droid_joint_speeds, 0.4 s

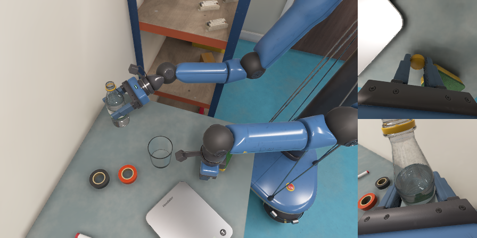R joints 31 18 80 41 -31 137, 696 -494 894, 95 -17 -26, -18 -98 0, 63. L joints -35 48 44 0 -92 166, 584 -142 815, 1 0 -100, -76 -66 0, 30. Torso joints 614. Camera 845 -21 1540, -38 -38 -84, -75 66 4

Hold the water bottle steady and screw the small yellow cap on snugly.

[0.01, -0.34, 0.57, 0.16, -0.40, -0.12, 0.38, -0.15, -0.26, 1.06, 0.01, -0.43, -0.02, 0.73, 0.000]
